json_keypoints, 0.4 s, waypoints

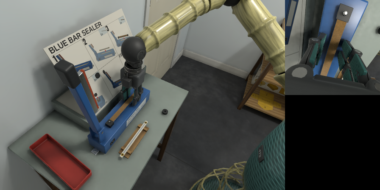R 721 -36 86, 0 1 -100, -99 12 0, 40. Camera 503 452 657, 23 -66 -72, -91 -40 8
{"arm": {"points": [720.8, -36.9, 205.6, 750.3, -39.6, 85.5, 690.7, -32.6, 85.7]}}

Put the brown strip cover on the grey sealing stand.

{"arm": {"points": [720.4, -36.7, 203.0, 730.1, -37.0, 83.0, 710.2, -34.7, 83.0]}}
